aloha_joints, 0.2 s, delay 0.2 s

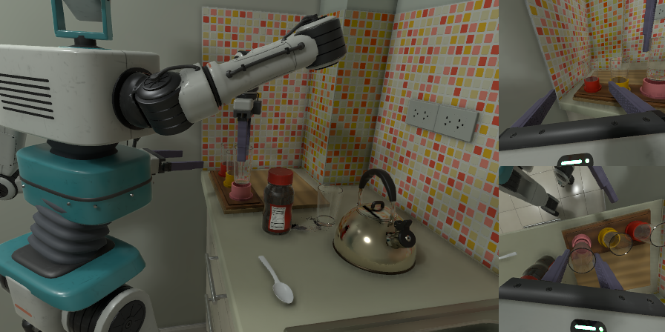R joints 123 45 -117 113 -70 80 -51, 411 -198 163, 0 0 -100, 93 37 0, 58. L joints -6 26 -49 131 133 42 55, 436 26 99, 92 -36 -13, -36 -93 -1, 128. Torso joints 386. Base. Camera -403 -654 437, 84 45 -32, 48 -87 5
[-0.103, 0.452, -0.863, 2.281, 2.330, 0.738, 0.968, 1.00, 2.144, 0.783, -2.035, 1.969, -1.216, 1.391, -0.887, 0.45, 0.386, 0.000, 0.000, 0.000]

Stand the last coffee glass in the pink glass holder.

[-0.104, 0.452, -0.863, 2.281, 2.329, 0.738, 0.969, 1.00, 2.084, 0.783, -2.060, 1.993, -1.283, 1.332, -0.860, 0.41, 0.386, 0.000, 0.000, 0.000]
